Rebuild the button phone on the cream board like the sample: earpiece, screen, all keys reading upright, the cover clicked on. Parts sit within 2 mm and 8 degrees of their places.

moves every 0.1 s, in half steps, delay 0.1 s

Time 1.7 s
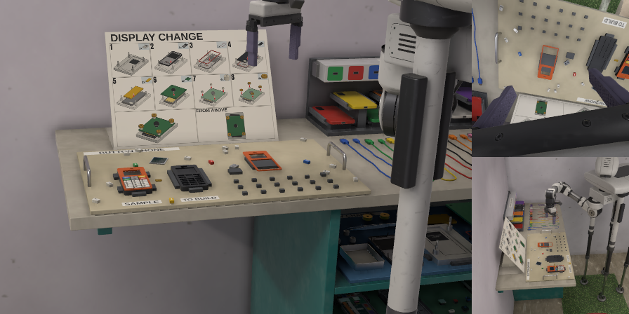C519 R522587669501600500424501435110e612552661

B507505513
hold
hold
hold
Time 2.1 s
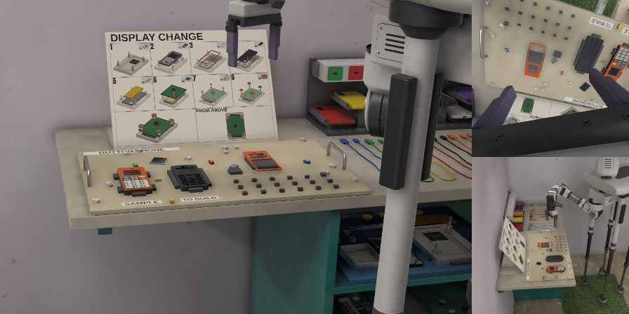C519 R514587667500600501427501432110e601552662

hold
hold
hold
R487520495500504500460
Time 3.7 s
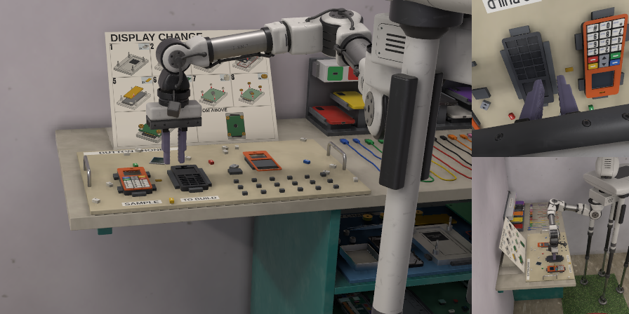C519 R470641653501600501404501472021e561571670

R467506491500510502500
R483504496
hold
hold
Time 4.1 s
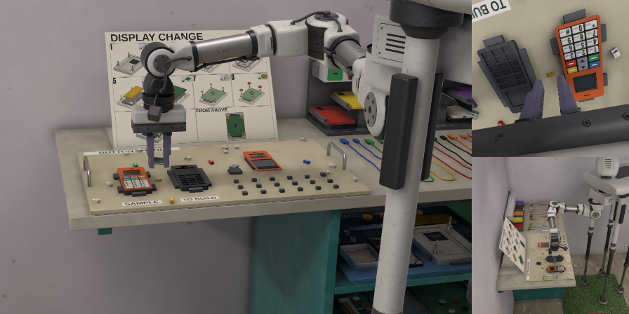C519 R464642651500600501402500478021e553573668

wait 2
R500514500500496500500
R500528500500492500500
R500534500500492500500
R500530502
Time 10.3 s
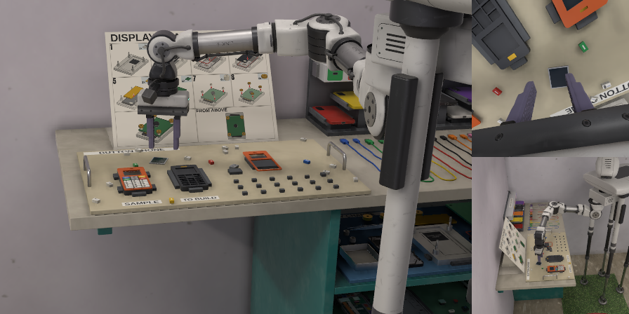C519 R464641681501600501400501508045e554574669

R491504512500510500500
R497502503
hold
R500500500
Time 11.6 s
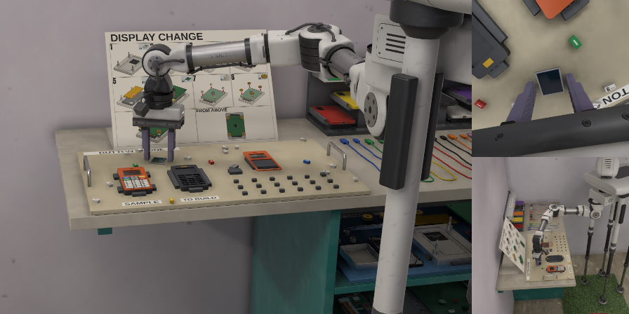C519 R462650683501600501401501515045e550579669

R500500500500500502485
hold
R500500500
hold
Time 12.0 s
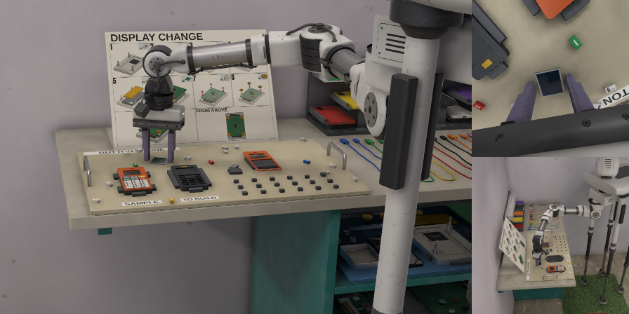C519 R462650683500600501401500515045e551579669

hold
hold
hold
R500500500500500498494
hold
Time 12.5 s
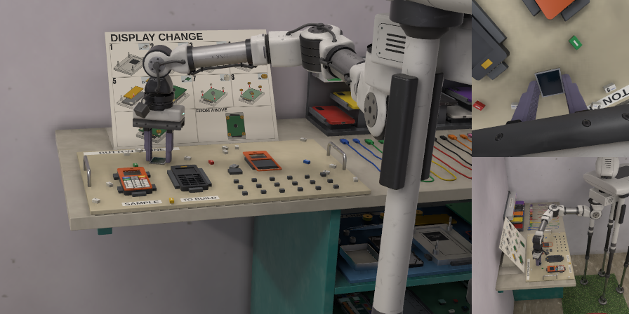C519 R462650683500600501401500515035e551579669

hold
hold
R500500500500500500510
hold
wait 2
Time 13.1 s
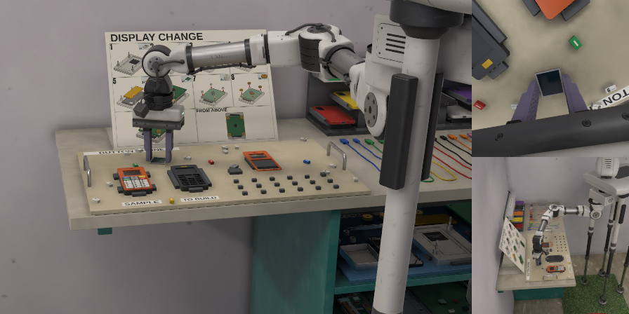C519 R462650683501600501401501515035e550579669

hold
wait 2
R500502500
R500502500500500502485
hold
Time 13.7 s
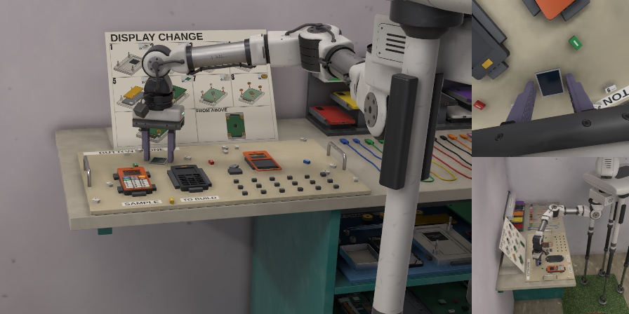C519 R462650683501600501401501515045e550579669

hold
hold
hold
hold
hold
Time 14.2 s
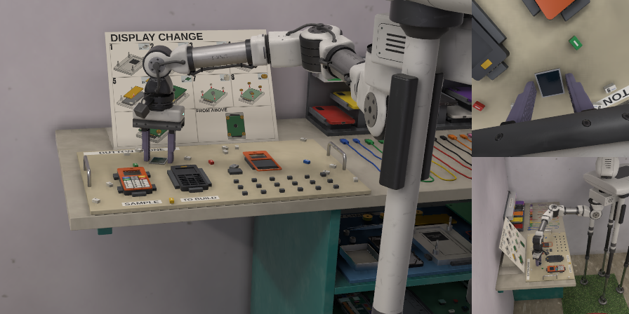C519 R462650683500600501401500515045e551579669

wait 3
R500500500500500500494
hold
hold
R500490500
R502480500500502500500
R508472492502514500500
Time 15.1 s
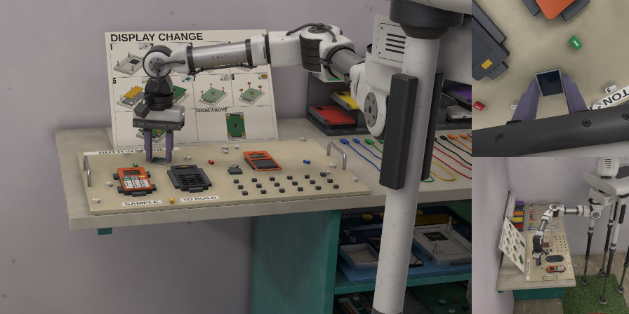C519 R462650683500600501401500515035e551579669

R516472480500532500500
R527478465500556500500
R536486453500574498500
R543492445500586498500
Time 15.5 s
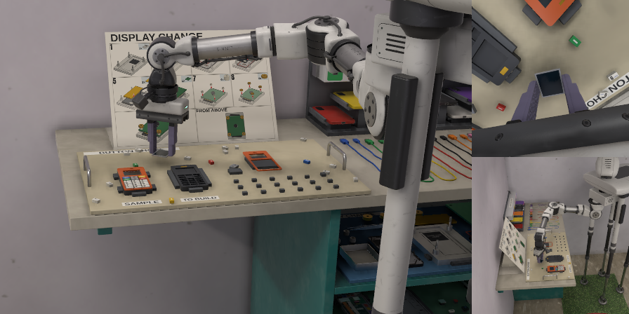C519 R465644679500600502407499537035e555574669

R547498444500590500500
R545504447498588500500
R538508452498578500500
R527512465500558500500
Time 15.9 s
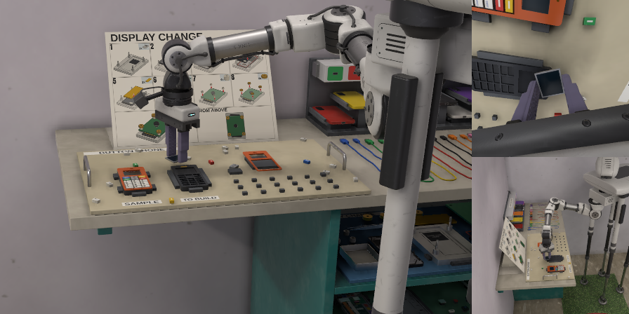C519 R474644667500600502446499584035e563569670

R517512478500538500500
R509508488500518500500
hold
hold
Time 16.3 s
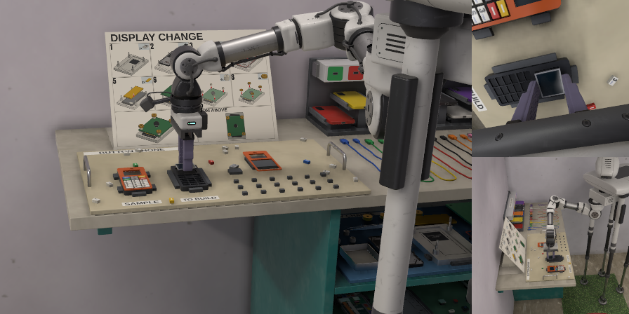C519 R478646662500600502474499597035e566567670

hold
R500504500
R500508500
R500510500
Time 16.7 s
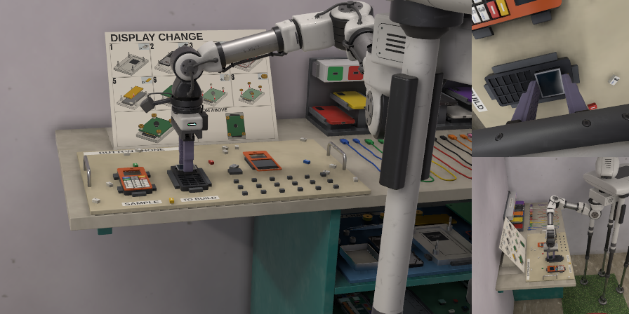C519 R479647662500600502474498597035e566567670

R498508500
hold
hold
R500498500
hold
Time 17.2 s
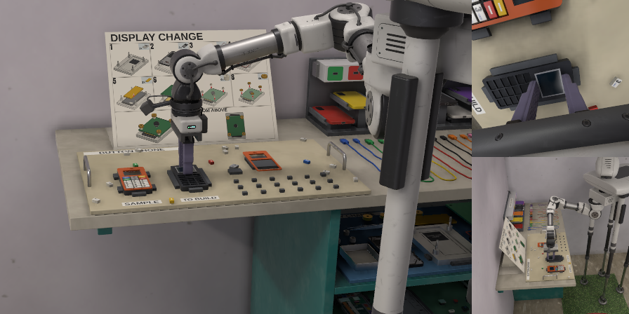C519 R478648662500600502474498597035e566568670

R502498502
hold
R500500500
R500504500
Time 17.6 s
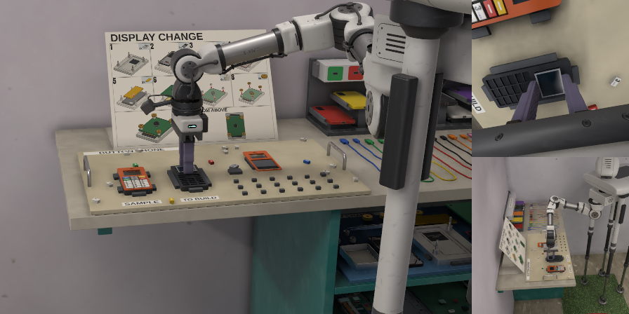C519 R479648662500600502474498597035e566568670

R500504500
hold
hold
R500500500500500500510
R500500500500500500507
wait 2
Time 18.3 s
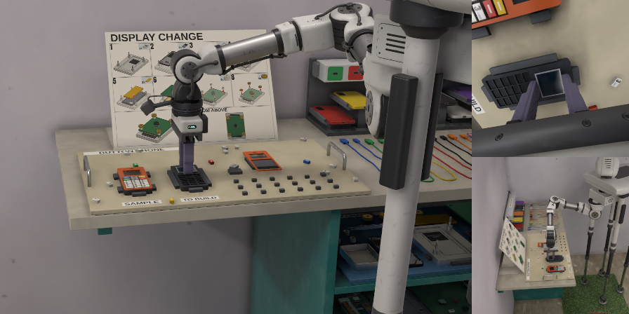C519 R479648662500600501474499597035e566568670

hold
hold
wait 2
R500490500
R502480502500500500479
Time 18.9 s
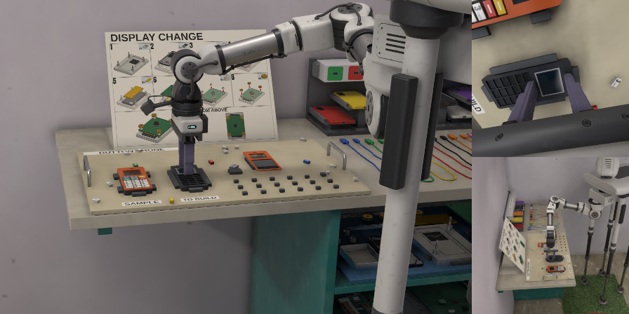C519 R479648662500600502474499597042e566568670

R515472513500496500500
R533472529498492500500
R555478553498484500500
R573484569500478500500
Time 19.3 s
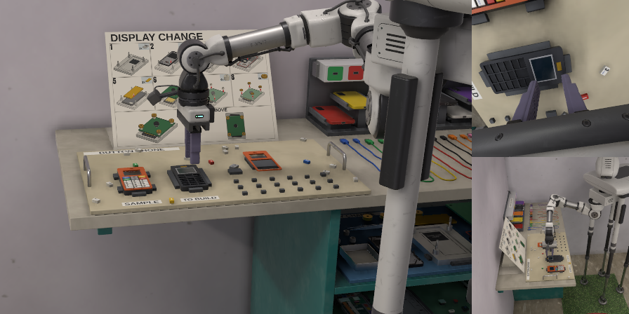C519 R483642666500600501470499595027e571565670

R584492579500474498500
R589498584500474498500
R590500586500474500500
R592500588500472500500
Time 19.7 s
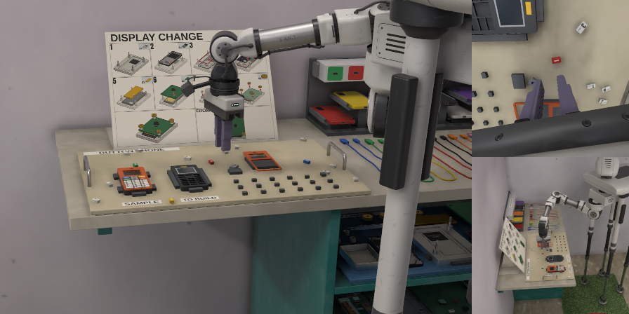C519 R501641683501600501453500588021e587566669

R591500586500472500500
R590500586500472500500
R590500586502472500500
R590500586502472500500
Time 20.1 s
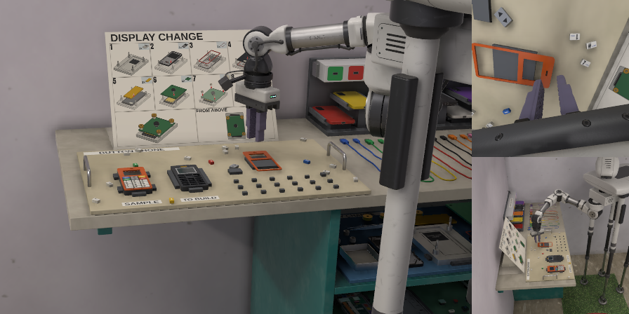C519 R521641701501600500436500577021e602568667

R591500586500472500500
R590502586500474500500
R584504579502476500500
R573506569502478500500
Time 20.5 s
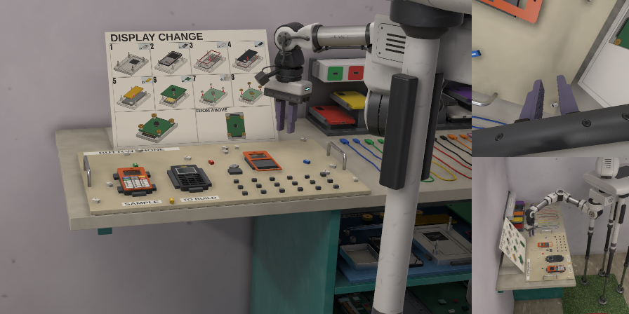C519 R540641719500600500422500563021e611571664

R555506551500482498500
R534506533500488498500
R516504515
R505502505
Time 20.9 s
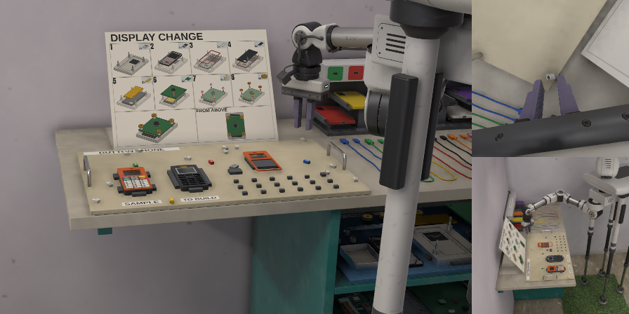C519 R550642729501600500416501554021e613574664

hold
hold
R500512500
R500524500500502500500
R500530500
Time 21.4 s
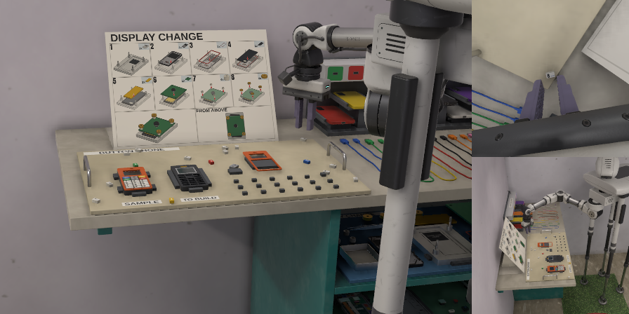C519 R550643729501600501416501554021e613574664

R498528500500502500500
R498520500
R500512500
hold
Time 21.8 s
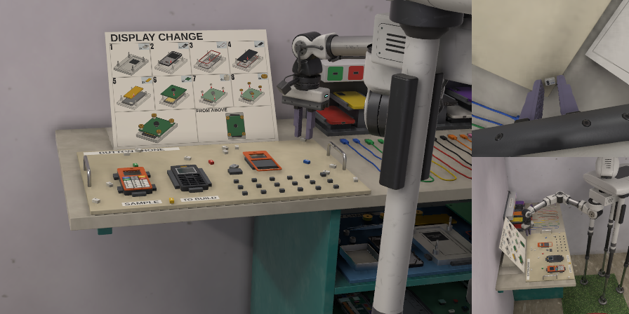C519 R550648729501600500417501555021e613577665

hold
R500500500500500500489
hold
hold
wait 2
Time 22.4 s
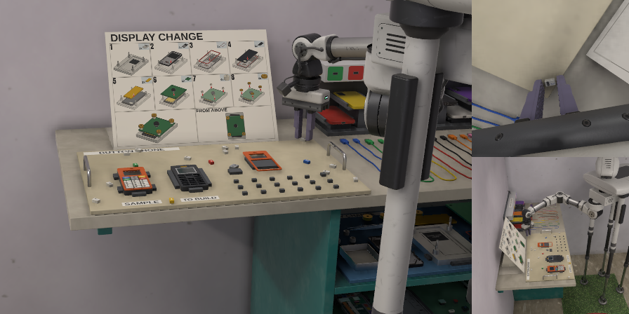C519 R550649729501600501417501555014e613578665

hold
hold
R500500500500500500495
hold
hold
R500500500500500500510
R500500500500500500507
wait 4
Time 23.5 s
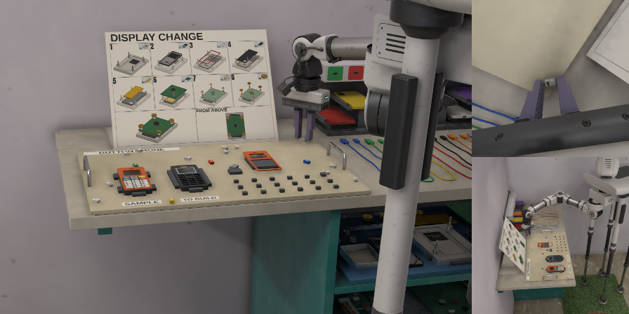C519 R550649729501600501417501555021e613578665

hold
R500502500
R500502500500500500489
hold
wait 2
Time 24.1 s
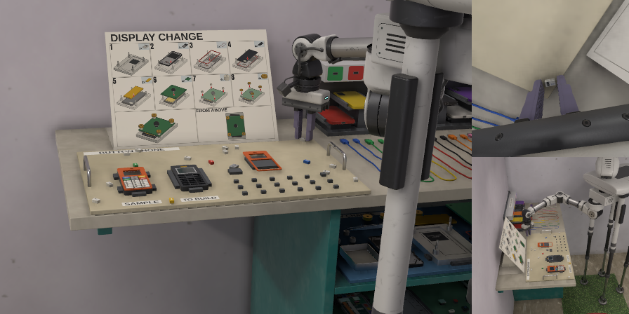C519 R550649729501600501417501555021e613578665

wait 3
R500500500500500500495
hold
hold
R500490500
R497480497500502502500
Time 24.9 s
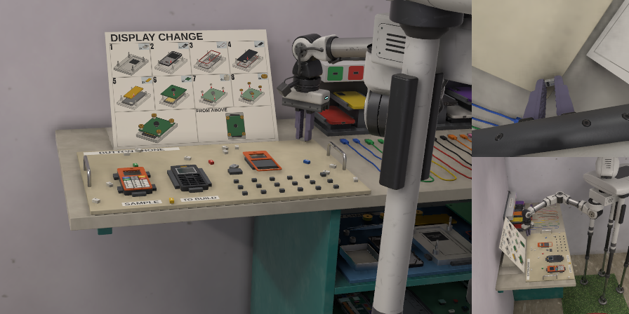C519 R550649729501600501417501555014e613578665

R486472483500514502500
R469470462500530500500
R448476436500550500500
R433484413500566500500
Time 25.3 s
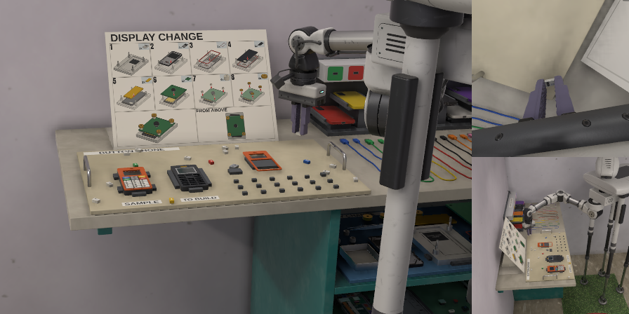C519 R546644724501600501426500567014e613574664

R421492397500578500500
R416498392498584500500
R415500390498586500500
R417500390498586500500
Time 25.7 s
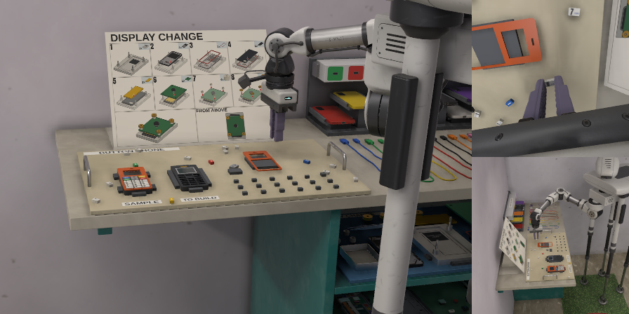C519 R529642702501600501473499596014e610568664

R415500388500586500500
R415500390500586500500e434462509
R415500390500586500500e429478512
R415500390498588500500e428502517
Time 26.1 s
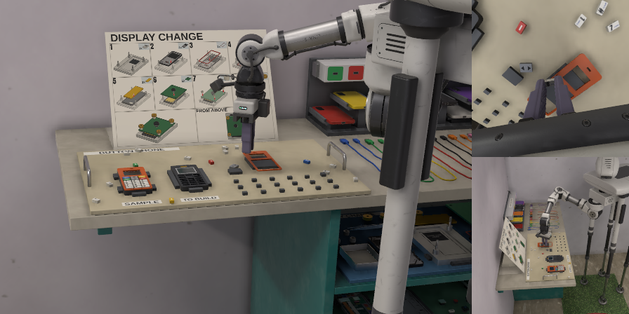C519 R511642679501600502534498594014e599561666

R416500392498588500500e419502514
R418500394500586500500e409488506
R424504401500578500500e411504506
R432508411500570500500e420526508
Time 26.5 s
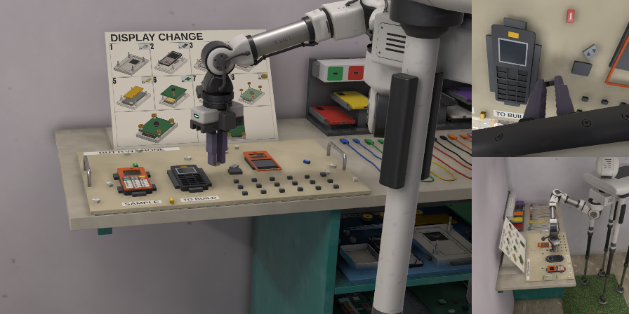C519 R493642656501600501582498557014e582559668

R448512436500554500500
R466512459500534500500
R483506479500518502500
R494502493
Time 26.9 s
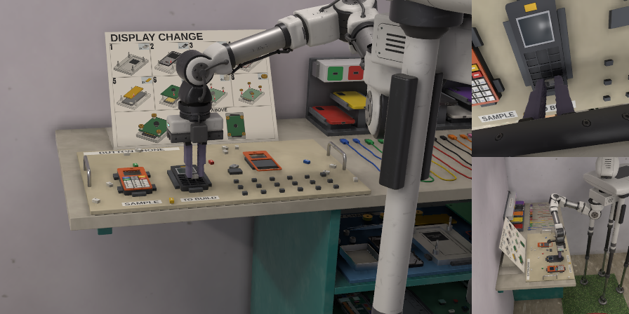C519 R484645644501600501596499527014e568562669

hold
hold
hold
hold
R502506500
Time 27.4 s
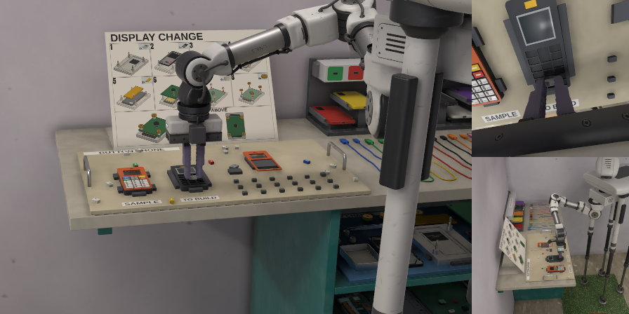C519 R483645644500600501597499525014e567562669

R502512500
R500514500
R500510500
R500506500
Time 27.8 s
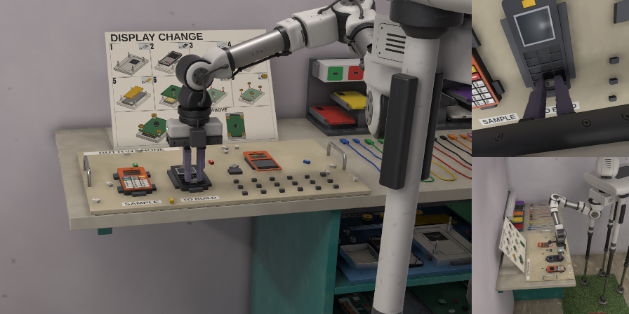C519 R483647644500600501597499526014e567563669

hold
hold
R500500500500498500500
hold
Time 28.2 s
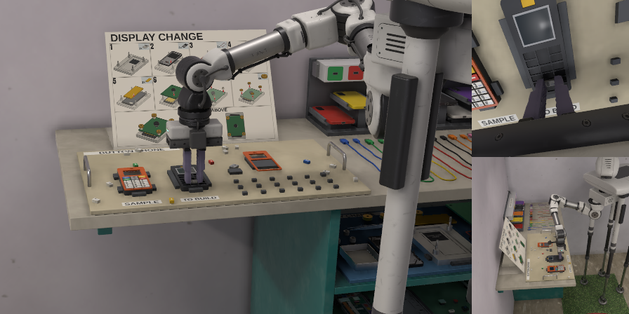C519 R484648644500600501597499526014e567564669

hold
R500500500500500500510
R500500500500500500507
hold
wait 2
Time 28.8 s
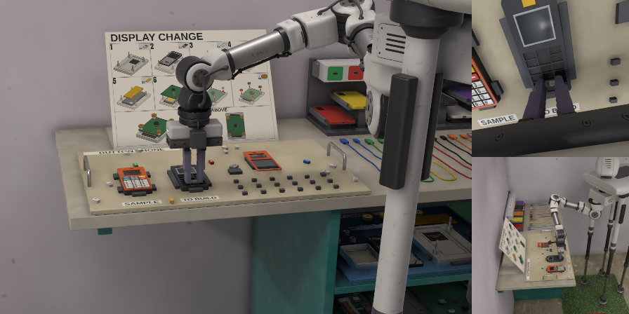C519 R484648644500600501596499526022e567564669

hold
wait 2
R500488500
R498478502500502500500
R498474519500510500500
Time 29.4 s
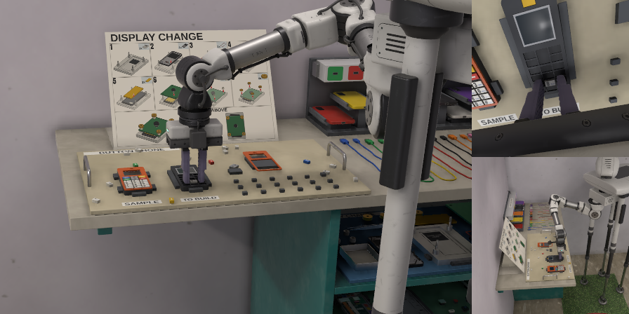C519 R483646644500600501596500526021e567562669

R496476544500518500500
R490480574500530500500
R487486597500542500500
R485494612500550500500
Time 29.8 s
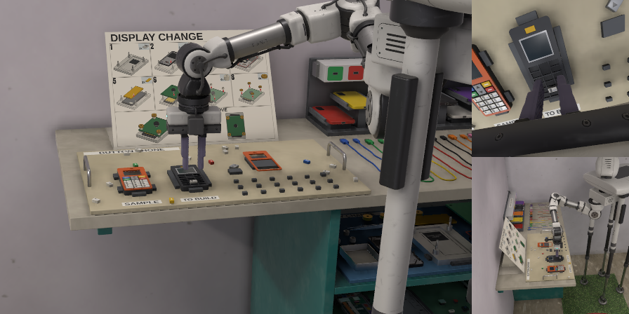C519 R483642652500600501599500514021e569561669

R486500618500552500500
R487504612500548500500
R488506599500542500500
R490506572500532500500
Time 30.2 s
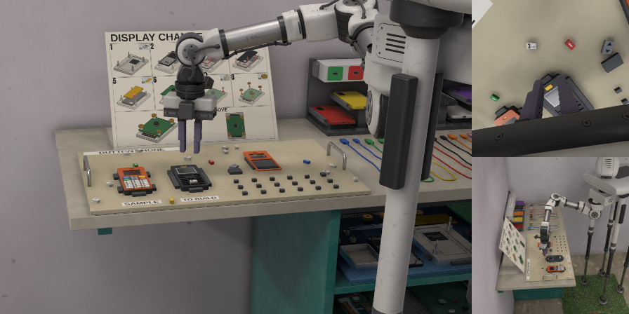C519 R480641676500600500598500478021e568563669

R494508546502520500500
R497504521502510500500
hold
R500500500
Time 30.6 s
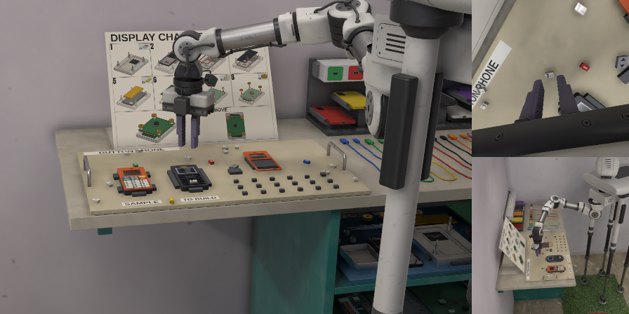C519 R478642687501600500592499462021e565566669

hold
R500502500
R500512500
R500524500
R500528500
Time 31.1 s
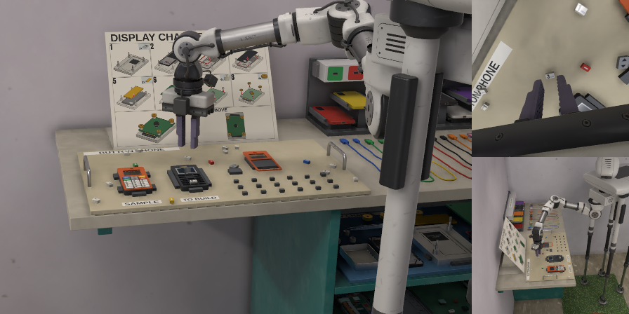C519 R478643687501600501592500462021e565566670

R498526498
R500520498
R500514500
hold
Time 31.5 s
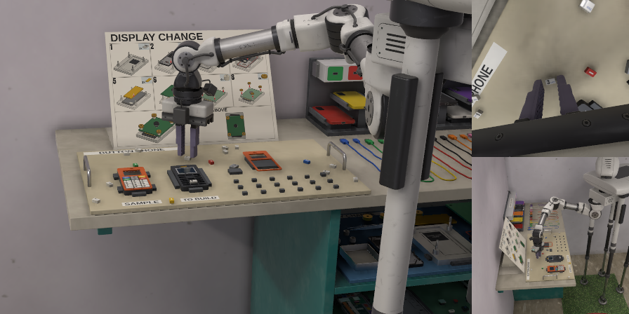C519 R478648687501600501592500462021e565569670

hold
R500500500500500500489
hold
hold
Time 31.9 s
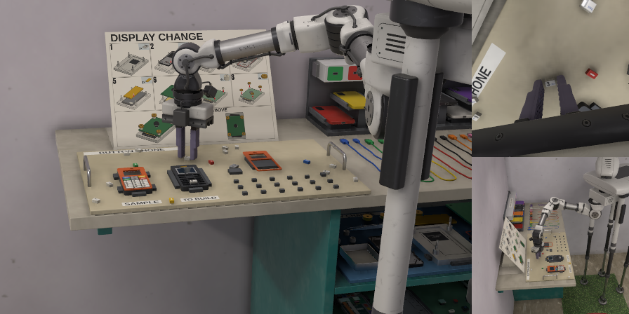C519 R478649687501600501592500462021e564569670

hold
hold
R500500500500500500495
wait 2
R500488500
R502478498500498502500
R505472485500490502500
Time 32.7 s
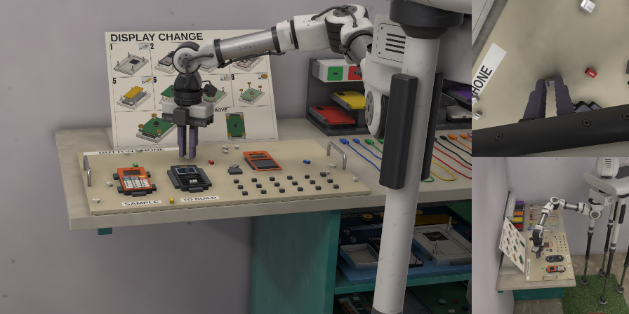C519 R478648687501600501592500462014e565569670

R508474465500482500500
R512478438500470498500
R518484416500458498500
R521492403500450500500
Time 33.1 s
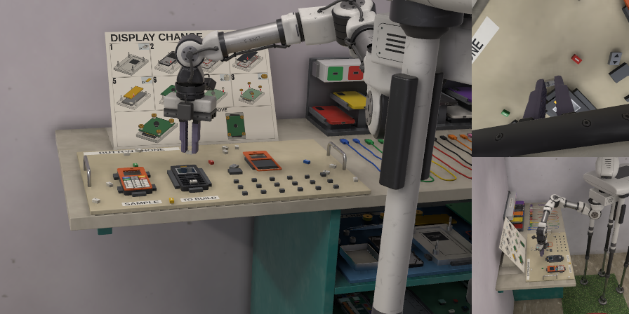C519 R480643678500600501597500478014e568565669

R522498400500448500500
R522504407498452500500
R520508415498458500500e511504502
R514512437498468500500
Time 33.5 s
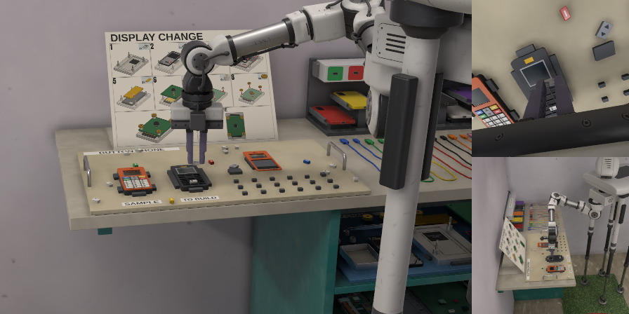C519 R485643656500600501599500517014e572562669

R509514459500478498500
R504508481
hold
hold
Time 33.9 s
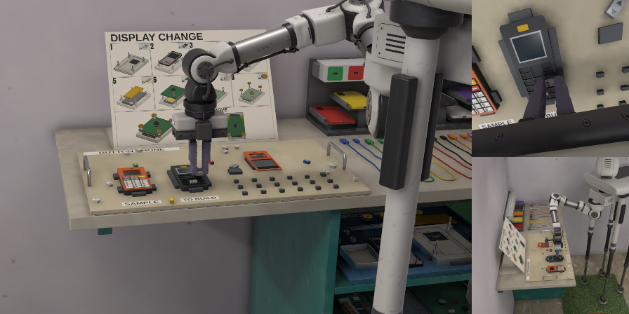C519 R486645650501600501596499526014e571563669

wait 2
R500506500
R500512500
R500514500
R498512500
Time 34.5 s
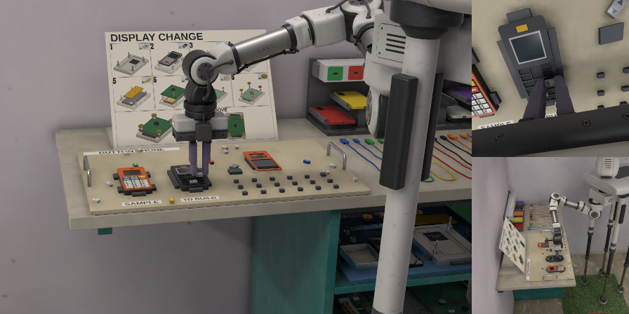C519 R486646650501600501596499526014e571563669

hold
hold
hold
R500500500500500502510
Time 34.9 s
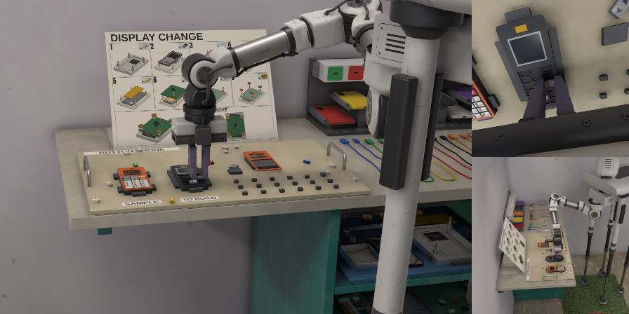C519 R486648650501600501596499526014e571564670

R500500500500500502507
hold
hold
hold
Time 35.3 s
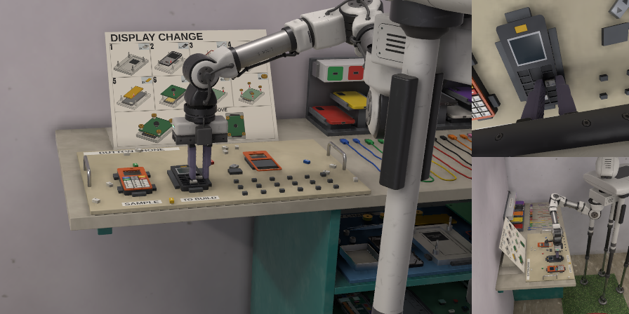C519 R486648650500600501597500526021e571564670

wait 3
R500490500
R498478498
R483472489500508500500
R464474477500520498500
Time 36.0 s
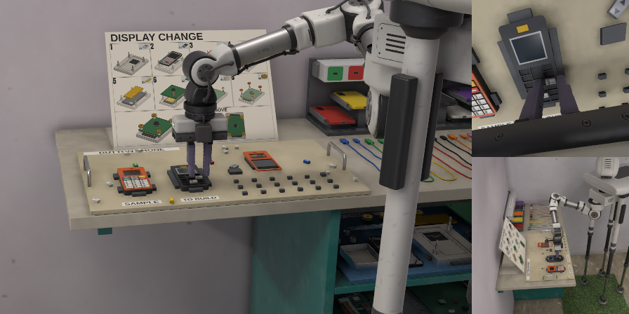C519 R486645650500600501596500526021e571563669

R436480461500532498500
R414488446500544500500
R400494439500550500500
R395498436500554500500
